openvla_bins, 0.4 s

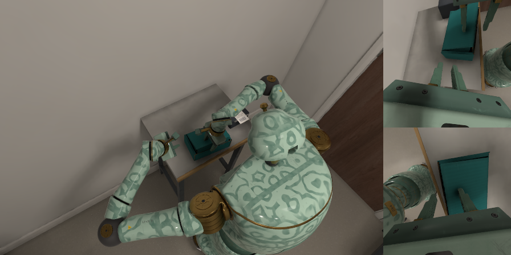R 86 78 1090, -17 54 83, -47 -78 41, 52. L -74 70 1032, 38 -9 92, 38 92 -7, 22. Base. Camera 1076, 3 -53 -85

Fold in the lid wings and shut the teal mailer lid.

128 132 133 128 134 138 121 128 128 128 128 128 128 50 128 128 128
